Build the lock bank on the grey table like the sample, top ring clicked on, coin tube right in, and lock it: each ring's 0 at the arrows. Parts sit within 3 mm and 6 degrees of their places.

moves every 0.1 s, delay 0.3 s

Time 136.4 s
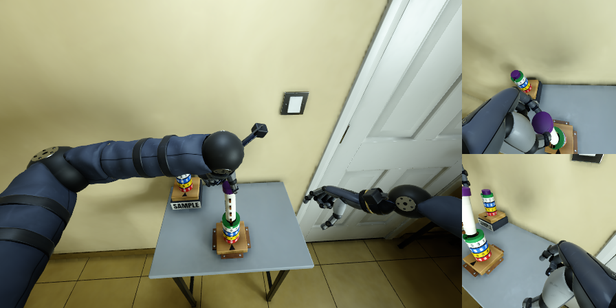C540 R567624326452587487472499596051t515502624i515592625m506544575r490540566l479539559e640558246 L500599331529596502559484421022t516479624i515430625m506455563r490458556l478458551e422561308

L499502502e501494500
Le500492500
L499500498503500500500e500490499
L500501493506500500500e500489500
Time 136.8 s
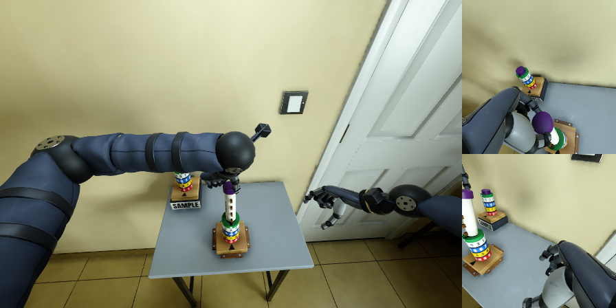C541 R567624326452587487472499596051t515502624i515592625m506544575r490540566l479539559e639558246 L500601332525597503568485429022t516479624i515430625m506455563r490458556l478458551e425556310

L501500490507500501500e503489500
L501499489509500501500e504490501
L500502488508500501500e505496501
L500501490507500500500
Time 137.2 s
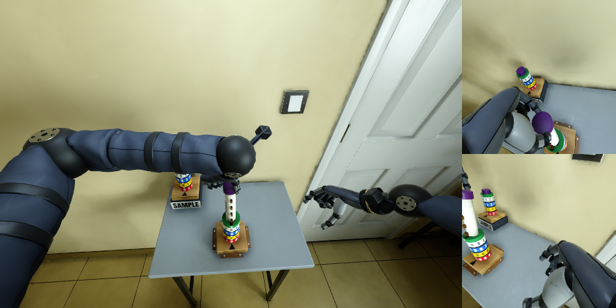C541 R567624326452587487472500596051t515502624i515592625m506544575r490540566l479539559e640557246 L500601332525597507569487428022t516479624i515430625m506455563r490458556l478458551e426551310

L501503493505500500500
L501505496
L500504498501500501500
hold
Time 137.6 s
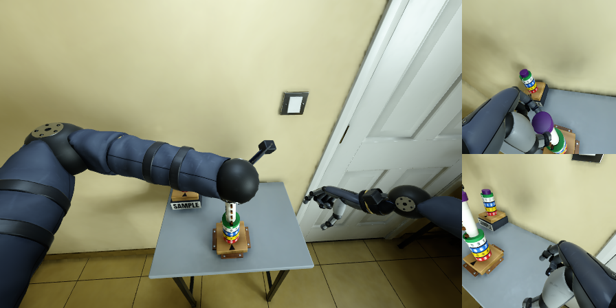C540 R567625326452587487472499596051t515502624i515592625m506544575r490540566l479539559e640558246 L500602327524595520569498427022t516479624i515430625m506455563r490458556l478458551e428550310

hold
L500505500500502500500
L500511500500504500500
L499515500500501500500
